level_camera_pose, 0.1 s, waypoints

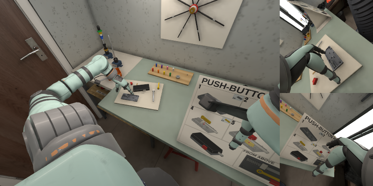R 196 273 113, 0 100 0, 77 0 63, 81, tips 13 -10 103, 18 89 104, 3 90 105. L -148 523 472, -1 100 0, -96 0 30, 61, tips 13 11 103, 13 -89 104, 5 -37 62. Camera 567, -9 75 66, 99 11 0
R549568278500600500577500563081t500500500i500500500m500500500 L463631368499600500404500530061t500500500i500500500m500500500

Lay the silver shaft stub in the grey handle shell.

L463630368499600500406500534047t500490500i500512496
